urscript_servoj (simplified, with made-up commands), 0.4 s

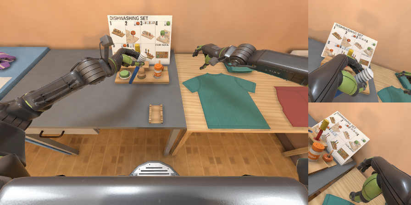R joints 99 56 -109 92 -120 19 -142, 639 -245 1001, 40 17 -90, 83 35 43, 67, tips 15 6 124, 24 88 126, 6 87 125, -10 40 66, -21 39 60. L joints 60 48 -60 120 28 -51 118, 544 62 1071, 34 -82 -47, -94 -34 -8, 25, tips 15 -26 124, 24 -66 126, 7 -66 125, -10 -43 56, -22 -42 51. Torso joints 414. Base. Head 0 54. Camera 96 -1 1373, 58 0 -82, 0 -100 0
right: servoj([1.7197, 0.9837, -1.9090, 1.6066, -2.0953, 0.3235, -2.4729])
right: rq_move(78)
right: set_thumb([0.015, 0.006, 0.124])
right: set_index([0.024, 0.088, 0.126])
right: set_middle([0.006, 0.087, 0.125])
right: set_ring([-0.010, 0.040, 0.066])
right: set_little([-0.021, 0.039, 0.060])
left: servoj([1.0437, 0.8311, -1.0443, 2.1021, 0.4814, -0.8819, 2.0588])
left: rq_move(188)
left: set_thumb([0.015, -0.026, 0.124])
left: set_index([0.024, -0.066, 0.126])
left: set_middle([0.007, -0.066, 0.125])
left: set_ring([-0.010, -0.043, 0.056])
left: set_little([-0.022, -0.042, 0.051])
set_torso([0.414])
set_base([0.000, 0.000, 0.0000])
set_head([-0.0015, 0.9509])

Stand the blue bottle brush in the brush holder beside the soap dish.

right: servoj([1.7210, 0.9835, -1.9094, 1.6067, -2.0939, 0.3242, -2.4738])
right: set_middle([0.006, 0.089, 0.125])
right: set_ring([-0.010, 0.040, 0.065])
right: set_little([-0.021, 0.040, 0.059])
left: servoj([0.9490, 0.8462, -0.9544, 1.9595, 0.4032, -0.6367, 2.1813])
left: rq_move(227)
left: set_thumb([0.019, -0.052, 0.116])
left: set_index([0.022, -0.052, 0.121])
left: set_middle([0.006, -0.054, 0.120])
left: set_ring([-0.011, -0.043, 0.055])
set_base([0.000, 0.000, -0.0002])
set_head([0.0007, 0.9501])
